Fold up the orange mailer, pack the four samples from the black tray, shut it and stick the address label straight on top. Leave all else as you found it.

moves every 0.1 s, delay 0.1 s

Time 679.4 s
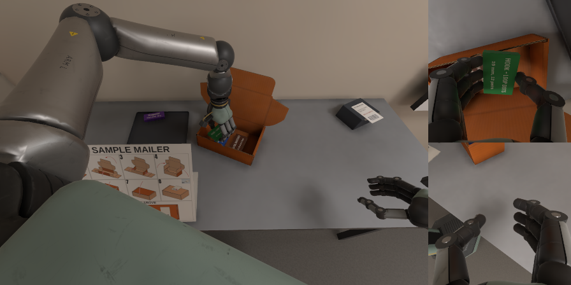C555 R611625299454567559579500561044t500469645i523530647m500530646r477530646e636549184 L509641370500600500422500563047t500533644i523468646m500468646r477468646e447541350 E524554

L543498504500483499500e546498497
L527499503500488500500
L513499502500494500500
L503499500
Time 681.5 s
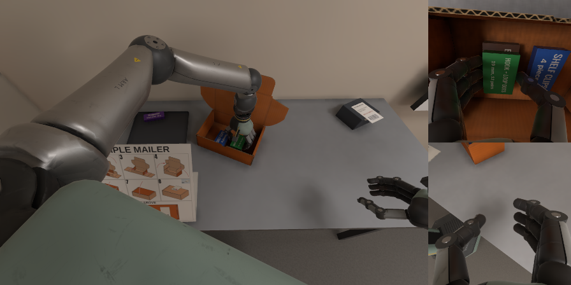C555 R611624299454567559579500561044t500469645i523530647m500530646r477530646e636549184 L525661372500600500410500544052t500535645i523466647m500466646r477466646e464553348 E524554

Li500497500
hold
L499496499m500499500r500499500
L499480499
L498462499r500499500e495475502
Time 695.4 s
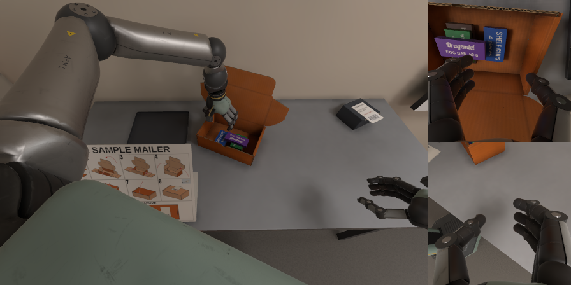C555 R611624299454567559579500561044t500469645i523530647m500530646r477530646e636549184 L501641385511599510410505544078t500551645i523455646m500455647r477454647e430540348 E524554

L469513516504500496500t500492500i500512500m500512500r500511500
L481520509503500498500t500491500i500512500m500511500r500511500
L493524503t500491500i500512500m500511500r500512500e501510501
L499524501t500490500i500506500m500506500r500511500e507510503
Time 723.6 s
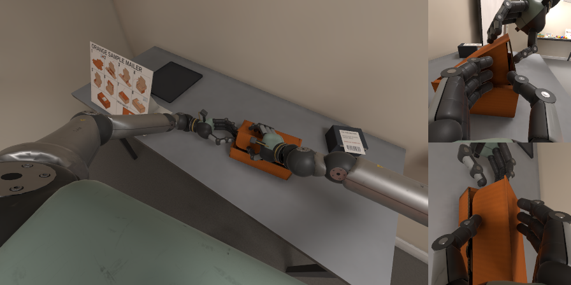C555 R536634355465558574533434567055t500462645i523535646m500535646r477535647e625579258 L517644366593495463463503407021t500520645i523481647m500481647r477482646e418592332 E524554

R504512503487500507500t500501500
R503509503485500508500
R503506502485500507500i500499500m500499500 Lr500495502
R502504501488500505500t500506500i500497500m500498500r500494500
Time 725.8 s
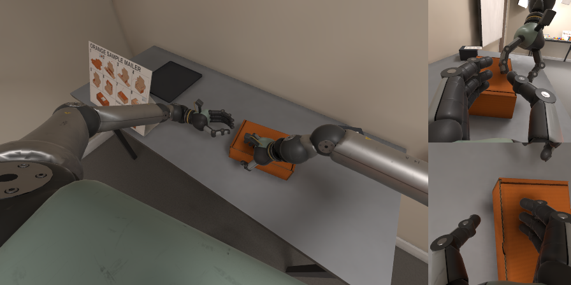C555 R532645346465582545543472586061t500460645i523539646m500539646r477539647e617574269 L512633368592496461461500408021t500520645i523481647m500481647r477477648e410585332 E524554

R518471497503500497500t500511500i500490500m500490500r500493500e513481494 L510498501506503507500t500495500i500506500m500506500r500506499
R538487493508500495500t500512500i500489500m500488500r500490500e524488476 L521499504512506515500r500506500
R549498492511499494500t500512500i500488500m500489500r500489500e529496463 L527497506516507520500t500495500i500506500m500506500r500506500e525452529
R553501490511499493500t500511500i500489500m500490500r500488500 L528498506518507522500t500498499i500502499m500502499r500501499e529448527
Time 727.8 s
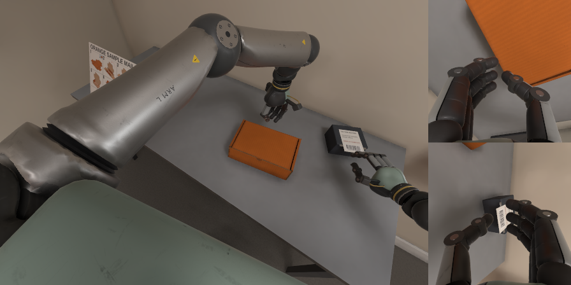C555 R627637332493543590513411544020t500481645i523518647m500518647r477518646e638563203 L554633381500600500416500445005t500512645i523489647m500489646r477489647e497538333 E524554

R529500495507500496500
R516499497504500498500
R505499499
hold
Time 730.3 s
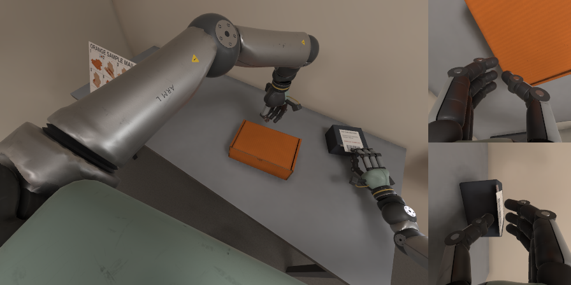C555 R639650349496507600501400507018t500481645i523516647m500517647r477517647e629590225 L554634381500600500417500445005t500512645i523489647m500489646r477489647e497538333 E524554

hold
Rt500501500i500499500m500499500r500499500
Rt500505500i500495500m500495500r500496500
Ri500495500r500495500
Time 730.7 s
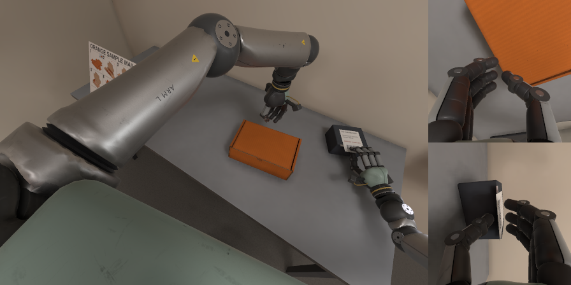C555 R639650350496507600501400507017t500482645i523516647m500516647r477516647e629590225 L554634380500600500417500445005t500512645i523489647m500489646r477489647e497538333 E524554

Rt500505500i500495500m500494500r500495500
Rt500505500i500495500m500494500r500495500
Rt500505500i500495500m500494500r500495500
Rt500505500i500494500m500494500r500495500
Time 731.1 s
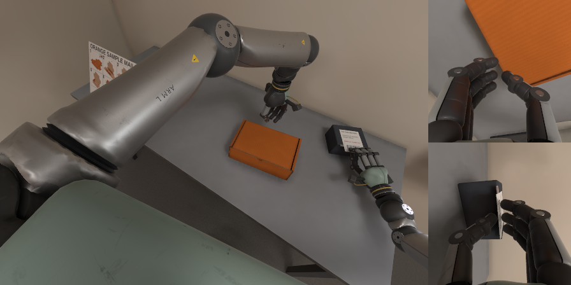C555 R639650350496507600501400507004t500488645i523510647m500509647r477510647e629590225 L554634381500600500417500445005t500512645i523489647m500489646r477489647e497538333 E524554

Rt500505500r500495500
Rt500503499i500498499m500497499r500498499
Rt500515492i500492496m500491495r500493496
Rt500526484i500486493m500485492r500487493
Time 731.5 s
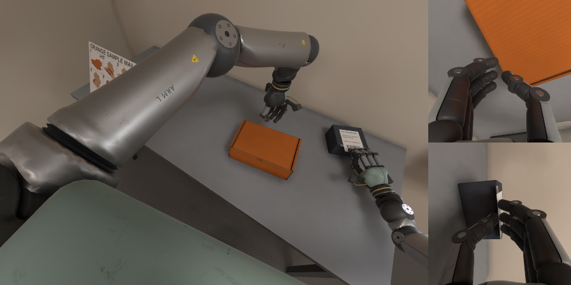C555 R639650350496507600501400507000t500490645i523506647m500506647r477507647e629590225 L554634381500600500417500445005t500512645i523489647m500489646r477489647e497538333 E524554

R498495494t500530480i500483491m500483491r500484492
R496491486m500483491
R495483478499500500500m500481491
R495471479497500500500t500525483i500488494m500479489r500488494
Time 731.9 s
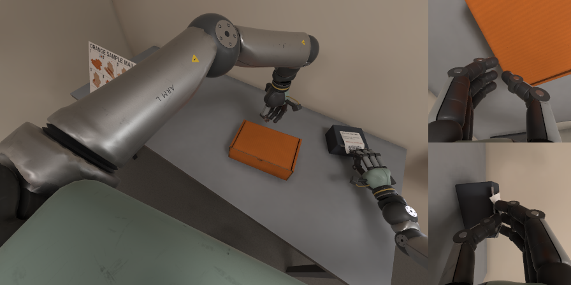C555 R638647346496507600501400507000t500495643i523501644m500507647r477503645e631588222 L554634380500600500417500445005t500512645i523489647m500489646r477489647e497538333 E524554

R496458484496500501500t500521486i500497499m500476487r500493497
R494451487496499501500t500518488i500498500r500498499
R480459493497501500500m500472485r500498499e509471482
R462473500498504500500t500515491i500497499m500471485
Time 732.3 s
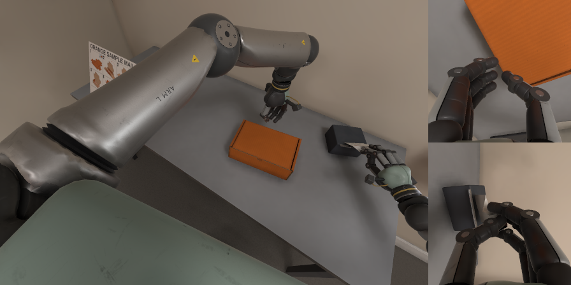C555 R636629340497512599502401512000t500502640i523491640m500511648r477492639e637574210 L554634381500600500417500445005t500512645i523489647m500489646r477489647e497538333 E524554

R451488505499505500500
R447496508500505500500m500470484r500499500
R444499509500506500500
R446499509500506500500e491524527
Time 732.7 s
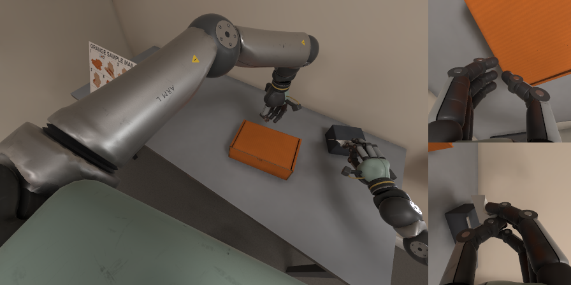C555 R615625343504513599504401513000t500502640i523489639m500511648r477491639e637574211 L554634381500600500417500445005t500512645i523489647m500489646r477489647e498538333 E524554

R445499509500506500500i500499500m500468483r500499500e487528533
R445499509500507500500e482533534
R444500509500507500500e476538536
R444499510501506500500t500515491m500467482r500499500e469541538
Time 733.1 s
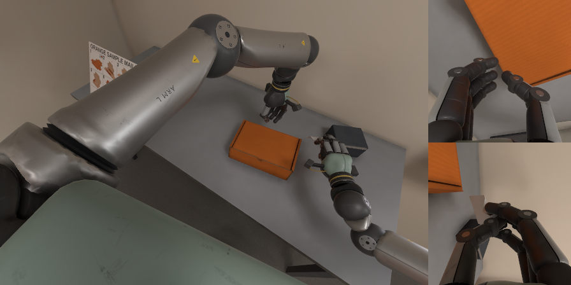C555 R592625347514514598505401513000t500502640i523488639m500511649r477490639e632586223 L554634381500600500417500445005t500512645i523489647m500489646r477489647e498539333 E524554

R445500510501506500500e462542538
R446499509500507500500e455541538
R444499509500507499500i500499500m500466481r500499500e446543534
R444500509500506499500e436547522
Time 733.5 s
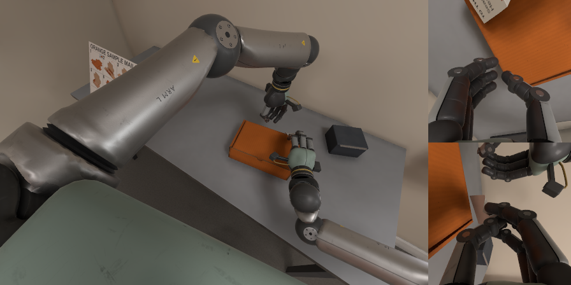C555 R569625351523514596507401513000t500502641i523488639m500511649r477489639e616603239 L555634380500600500417500445005t500512645i523489647m500489646r477489647e498538333 E524554

R453504507497506501500e438542508
R465508504493505504500t500516491i500499499m500465479e447532499
R479512501489503507500e462523491
R491516499486501508500e479514489
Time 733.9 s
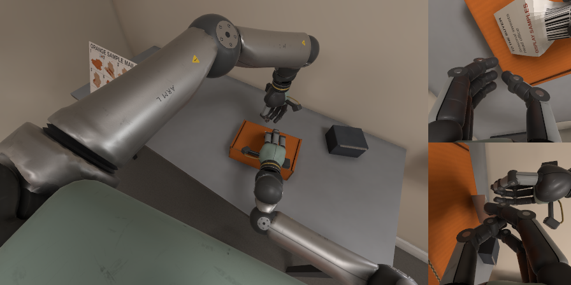C555 R551630354529525592513403522000t500501642i523487639m500510649r477489639e588623242 L555634380500600500417500445005t500512645i523489647m500489646r477489647e498538333 E524554

R498516497486500508500e494505494
R498514496486500508500t500516491i500499500m500463478r500498500
R498508497490500506500
R498503498494499504500
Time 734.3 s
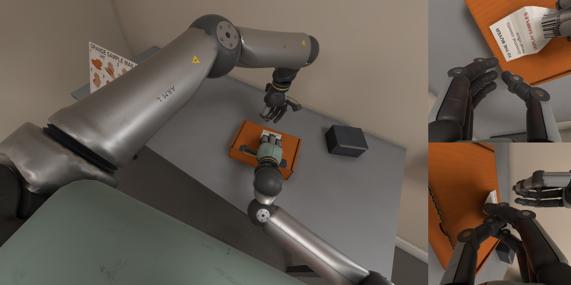C555 R550636353526544586523411539000t500501642i523487638m500511649r477488639e585624241 L555634380500600500417500445005t500512645i523489647m500489646r477489647e498539333 E524554

R499500499
Rt500517490i500498500m500462477r500499499
hold
hold
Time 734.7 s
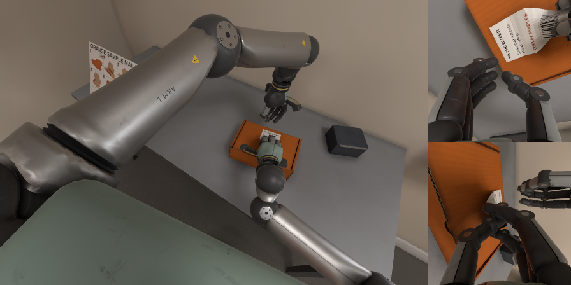C555 R550637353524547585525413542000t500501643i523485639m500511649r477486639e586624241 L555634380500600500417500445005t500512645i523489647m500489646r477489647e498538333 E524554

hold
hold
R500499498
hold
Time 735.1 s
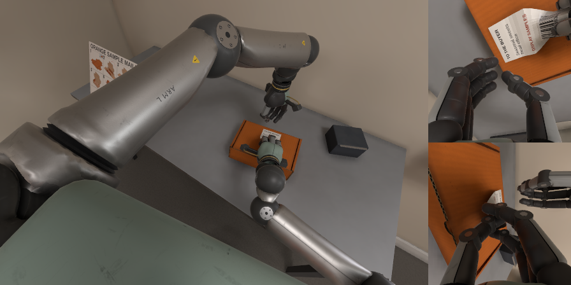C555 R550636353524547585525413542000t500500643i523484638m500511649r477486638e586624241 L555634380500600500417500445005t500512645i523489647m500489646r477489647e498538333 E524554

Rt500518490m500461476r500499500
hold
hold
R498501497496501502500 L499505487e496506504
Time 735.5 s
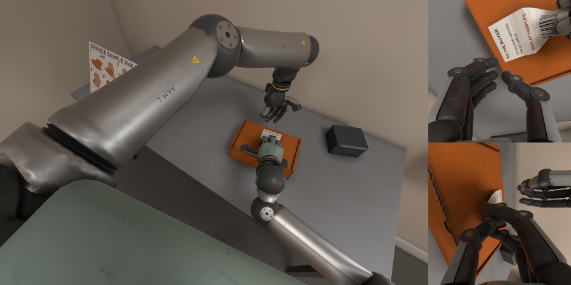C555 R550637353524547585525413542000t500500644i523484638m500511649r477486638e586624240 L555634380500600500417500445005t500512645i523489647m500489646r477489647e498538333 E524554

R496503495491501505500 L500510476500499500500
R495504495489500506500 L500512472
R496504495489500506500 L499511474500499500500
R498502496493500504500t500517489m500460474 L499511482
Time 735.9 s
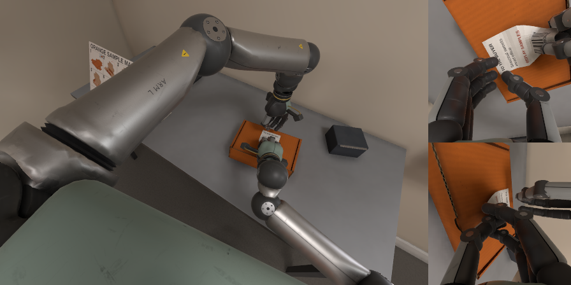C555 R549639351520561577532422553000t500501644i523484638m500511650r477485638e584624242 L555639370500600500417500444005t500512645i523489647m500489646r477489647e493539336 E524554

L499510492
L499509497
L499508498
L499508498
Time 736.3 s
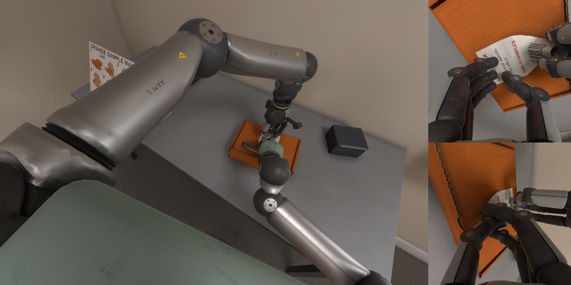C555 R549639350519563576533423555000t500500644i523484638m500511649r477485638e584625242 L555643368500600500417500444005t500512645i523489647m500489646r477489647e493541337 E524554

L499508498
Rt500517491 L499505498
hold
hold
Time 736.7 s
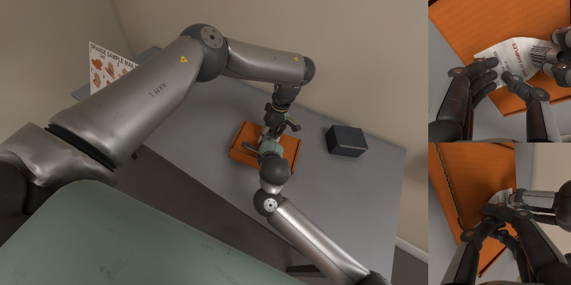C555 R549639350519563576533423555000t500500644i523484638m500511649r477485638e584625242 L555646368500600500417500444005t500512645i523489646m500489646r477489647e493543337 E524554

Rt500514492m500473487 L497502498
R498499498t500504498m500488495e502499502 L496504497r500499500
R497499497t500499500m500499500 L496504497500501500500t500501500
R497499497500501500500i500501500m500500499r500501500 L497504497
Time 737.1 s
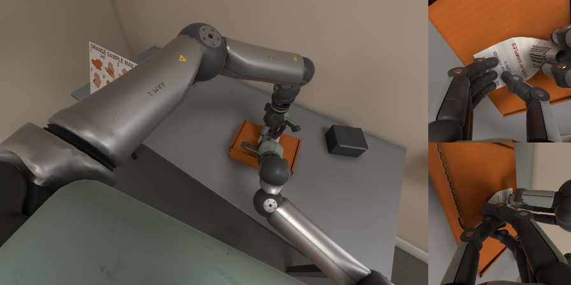C555 R549639350519562576533423555000t500500644i523484638m500512650r477485638e584624242 L555646368500600501417501444004t500511645i523489647m500489646r477489646e492543337 E524554

R496498496t500498500i500502500m500500499r500502500
R495498494t500498500m500500499
R495498493t500495500i500509503m500499498r500509503 Lt500502501
R496497492t500491500i500517506m500500497r500516506 Lr500500501
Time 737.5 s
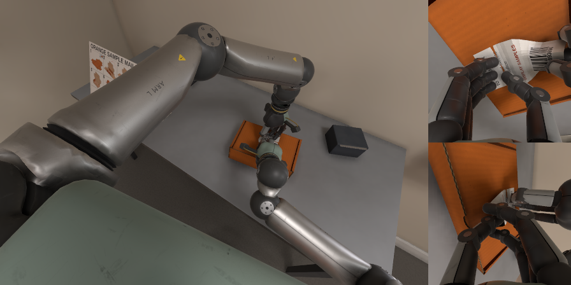C555 R547639348520562576533423555000t500496646i523487639m500513649r477488639e586623245 L555646368500600501417501445004t500512644i523490646m500489646r477489646e492543337 E524554

R495496492t500487499i500520506m500503497r500521506
R495496489500499500500t500487498i500518505m500503499r500518505 Lt500502501i500499501m500499501
R493495480502496501500i500514504m500501500r500512503
R494493471504492501500t500498500i500508502m500499500 L498502499i500499500
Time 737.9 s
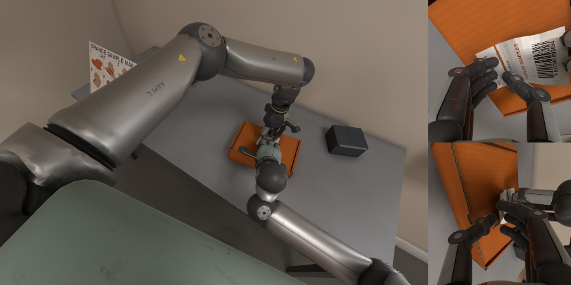C555 R545638343517562577532423555014t500483645i523509646m500515647r477510645e589622245 L555646367500600500417500445006t500513645i523490647m500489646r477490646e493543337 E524554

R498492467505490501500t500502500m500498500r500503501e527502454 L496494495
R503491467506490502500e537494446 L493486488r500498501
R510490471507490503500i500501500e550479447 L490486481t500499500
R515491473507490504500e558464449 L486493474
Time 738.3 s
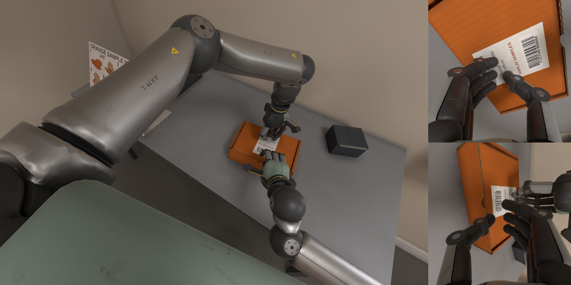C555 R546635331506556582527420553012t500484645i523512647m500513647r477512646e598621230 L553642364500600500417500445007t500514645i523489647m500489647r477489647e489541338 E524554

R520492475507490504500e554456451 L486500473
R527492474507489505500e552444449 L489506479r500500499
R534492474507488505500t500498500i500503500m500503500r500504500e550432452 L492512485
R540493478505489505500t500494500i500506500m500506500r500507500 L495512492
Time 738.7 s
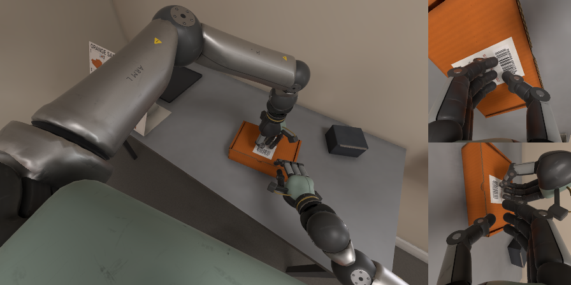C555 R558630320488546588524415547011t500485645i523513647m500514647r477513646e626596203 L547645354500600500417500445006t500513645i523489647m500489647r477489646e481539343 E524554

R544493482504490505500i500507500m500506500r500507500 L497510497
R546493486504490504500
R546493487504491504500
R544493489503492504500i500501500
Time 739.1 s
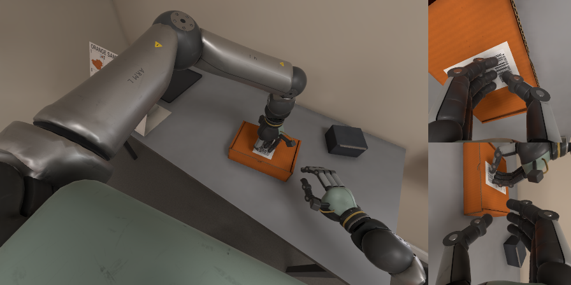C555 R578628313473539588523414545022t500479645i523520647m500519647r477520646e635569191 L547646353500600500417500445006t500513645i523489647m500489647r477489646e481541343 E524554

R536494490503493503500
R523496494502495502500
R510498497501497501500
R503498499 Lm500501500
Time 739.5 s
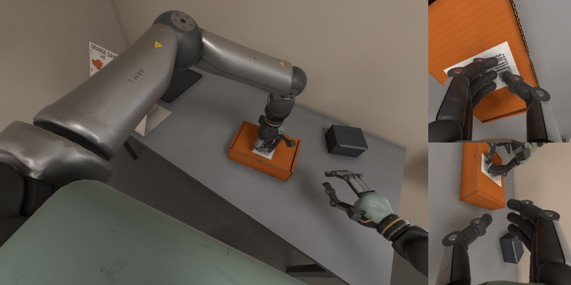C555 R589626310465536587523414545023t500479645i523520647m500520647r477520646e636559187 L547646354500600500417500445006t500513645i523489647m500489647r477489646e481541343 E524554

R500499500
hold
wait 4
R498500501
hold
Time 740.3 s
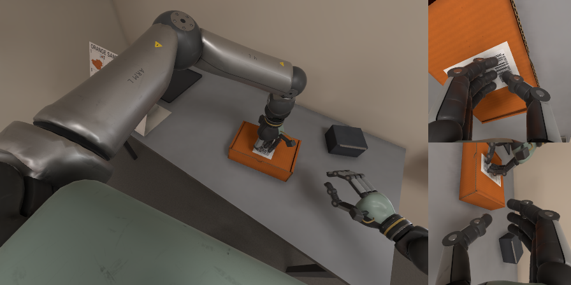C555 R589626310465536587522413545023t500479645i523520647m500520647r477520646e636559187 L547646353500600500417500445006t500513645i523489647m500489647r477489646e481541343 E524554

hold
Rt500499500m500501500 L498502500
R499498500t500495500i500504500m500504500r500504500 L498491500
R499496500t500492500i500507500m500508500r500507500 L495479502500499500500t500503500i500498500m500499500r500498501e494486501
R499495499t500490500i500510500m500510500r500510500 L487471510498497498500t500506500i500495500m500494500r500495501e484481504
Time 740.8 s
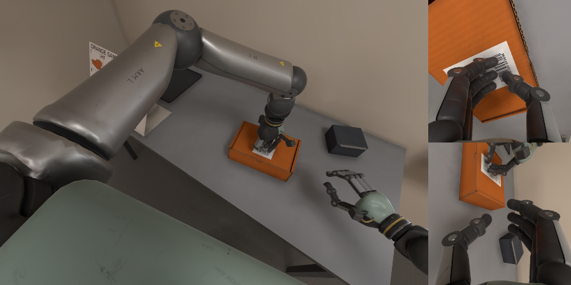C555 R589626310465536586522413545025t500478645i523521647m500521647r477521646e636559187 L547645353500600500417500445005t500513645i523489647m500489647r477489646e481540343 E524554

R498495498t500489500i500511500m500511500r500511500 L478470518496496496500t500509500i500492500m500491500r500492500
R497495499t500488500i500512500m500511500r500512500 L472472524495495495500t500510500i500490500m500489500r500490500
R498496500m500508500 L470473527494494496500t500511500i500489500m500488500r500488500
R499496500 L470474527494494496500t500512500i500488500m500488500r500488500
